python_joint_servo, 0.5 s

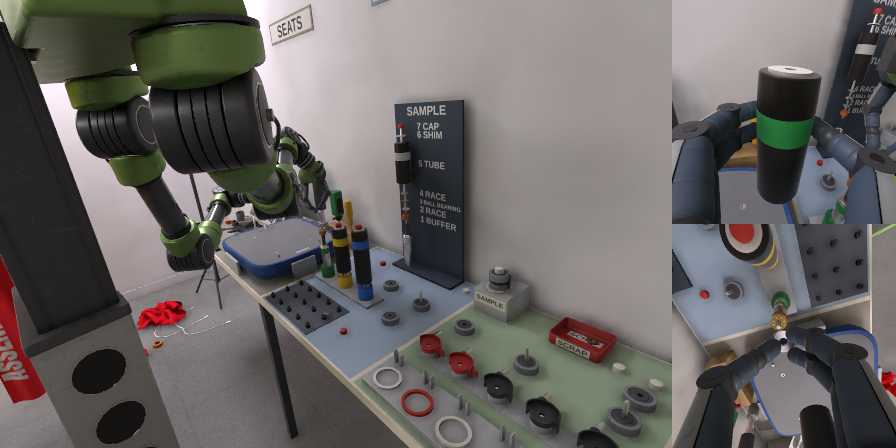R joints -48 55 55 -37 -91 -119, 593 251 270, 0 0 -100, -94 34 0, 4, tips 0 -11 145, 12 10 147, -12 10 147. L joints 44 16 92 95 -105 18, 605 402 319, 93 -38 0, -38 -93 0, 41, tips 0 30 145, 12 -28 146, -12 -29 146. Torso joints 643. Base. Camera -128 -654 624, 62 71 -34, 72 -69 -12
right.servo_j([-0.839, 0.953, 0.954, -0.638, -1.597, -2.076])
right.gripper.move(0.004)
right.move_thumb(0.000, -0.011, 0.145)
right.move_index(0.012, 0.010, 0.147)
right.move_middle(-0.012, 0.010, 0.147)
left.servo_j([0.765, 0.271, 1.611, 1.658, -1.839, 0.321])
left.gripper.move(0.041)
left.move_thumb(0.000, 0.030, 0.145)
left.move_index(0.012, -0.028, 0.146)
left.move_middle(-0.012, -0.029, 0.146)
torso.move(0.643)
base.move(0.000, 0.000, 0.000)

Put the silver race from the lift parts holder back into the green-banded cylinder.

right.servo_j([-0.830, 0.967, 0.920, -0.636, -1.573, -2.070])
right.gripper.move(0.000)
right.move_thumb(0.000, 0.001, 0.140)
right.move_index(0.012, -0.001, 0.143)
right.move_middle(-0.012, 0.001, 0.143)
left.servo_j([0.765, 0.271, 1.613, 1.659, -1.839, 0.323])
left.gripper.move(0.027)
left.move_thumb(0.000, -0.009, 0.129)
left.move_index(0.012, 0.005, 0.132)
left.move_middle(-0.012, 0.004, 0.134)
